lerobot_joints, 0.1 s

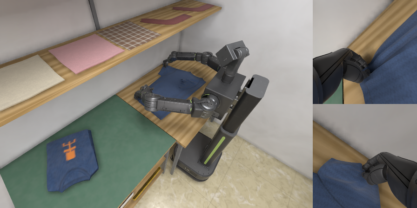R joints 76 41 -84 66 54 -57 50, 686 -306 836, -1 0 -100, 97 -26 -1, 0, tips 12 45 99, 19 50 105, 3 50 105, -11 44 103, -23 46 92. L joints 93 34 -122 85 53 -40 73, 630 171 793, 2 0 -100, -100 6 -2, 1, tips 15 -39 101, 17 -53 105, 4 -52 104, -11 -50 102, -23 -51 92. Torso joints 648. Base. Camera -18 828 1766, 38 -54 -75, -80 -60 2
{"right_j1.pos": 76.5, "right_j2.pos": 40.8, "right_j3.pos": -83.8, "right_j4.pos": 66.1, "right_j5.pos": 54.3, "right_j6.pos": -57.2, "right_j7.pos": 50.0, "right_grip.pos": 0, "right_thumb_x.pos": 12.4, "right_thumb_y.pos": 45.2, "right_thumb_z.pos": 99.4, "right_index_x.pos": 19.3, "right_index_y.pos": 50.2, "right_index_z.pos": 105.2, "right_middle_x.pos": 3.5, "right_middle_y.pos": 49.7, "right_middle_z.pos": 105.1, "right_ring_x.pos": -10.7, "right_ring_y.pos": 44.3, "right_ring_z.pos": 102.6, "right_little_x.pos": -23.4, "right_little_y.pos": 45.9, "right_little_z.pos": 91.7, "left_j1.pos": 93.4, "left_j2.pos": 34.3, "left_j3.pos": -121.6, "left_j4.pos": 85.1, "left_j5.pos": 53.3, "left_j6.pos": -39.9, "left_j7.pos": 73.3, "left_grip.pos": 2, "left_thumb_x.pos": 14.6, "left_thumb_y.pos": -38.8, "left_thumb_z.pos": 100.9, "left_index_x.pos": 17.3, "left_index_y.pos": -53.4, "left_index_z.pos": 105.0, "left_middle_x.pos": 3.8, "left_middle_y.pos": -52.0, "left_middle_z.pos": 103.8, "left_ring_x.pos": -10.8, "left_ring_y.pos": -49.6, "left_ring_z.pos": 102.1, "left_little_x.pos": -23.4, "left_little_y.pos": -51.4, "left_little_z.pos": 91.7, "t1.pos": 648.1, "forward.pos": 0.0, "left.pos": 0.0, "turn_left.pos": 0.0}

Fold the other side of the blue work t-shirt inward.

{"right_j1.pos": 76.5, "right_j2.pos": 40.7, "right_j3.pos": -83.8, "right_j4.pos": 65.9, "right_j5.pos": 54.3, "right_j6.pos": -57.2, "right_j7.pos": 49.9, "right_grip.pos": 0, "right_thumb_x.pos": 18.0, "right_thumb_y.pos": 69.4, "right_thumb_z.pos": 81.5, "right_index_x.pos": 16.2, "right_index_y.pos": 27.6, "right_index_z.pos": 94.4, "right_middle_x.pos": 4.2, "right_middle_y.pos": 37.7, "right_middle_z.pos": 99.1, "right_ring_x.pos": -10.6, "right_ring_y.pos": 44.5, "right_ring_z.pos": 102.5, "right_little_x.pos": -23.4, "right_little_y.pos": 45.9, "right_little_z.pos": 91.7, "left_j1.pos": 93.1, "left_j2.pos": 34.1, "left_j3.pos": -121.7, "left_j4.pos": 84.8, "left_j5.pos": 53.7, "left_j6.pos": -39.8, "left_j7.pos": 73.0, "left_grip.pos": 0, "left_thumb_x.pos": 15.1, "left_thumb_y.pos": -49.2, "left_thumb_z.pos": 95.9, "left_index_x.pos": 17.2, "left_index_y.pos": -41.4, "left_index_z.pos": 100.9, "left_middle_x.pos": 3.6, "left_middle_y.pos": -49.0, "left_middle_z.pos": 102.8, "left_ring_x.pos": -10.8, "left_ring_y.pos": -49.1, "left_ring_z.pos": 102.0, "left_little_x.pos": -23.4, "left_little_y.pos": -50.7, "left_little_z.pos": 91.7, "t1.pos": 647.8, "forward.pos": -0.1, "left.pos": 0.0, "turn_left.pos": 0.0}
